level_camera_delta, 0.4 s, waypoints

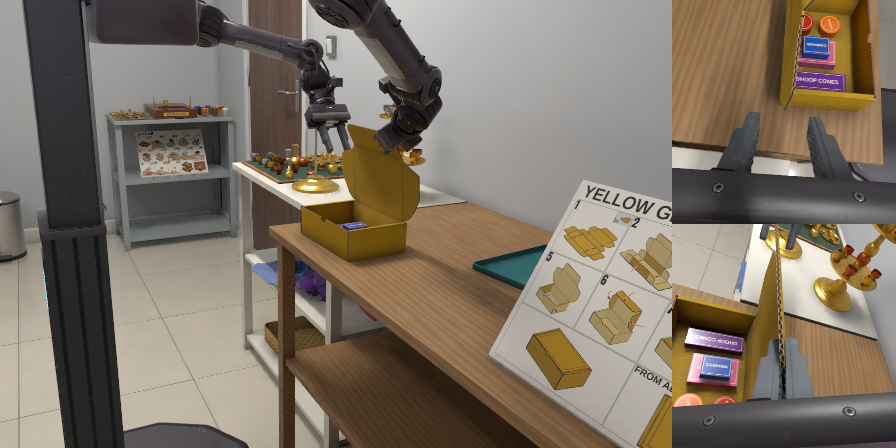R 121 213 1347, -19 47 86, 77 -47 43, 2. L 10 262 1593, 31 77 -56, -88 0 -48, 40. Base. Camera 456, 1 28 96, 100 -2 0

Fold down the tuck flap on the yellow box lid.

R492507496518500470498 L500500500 B500500500
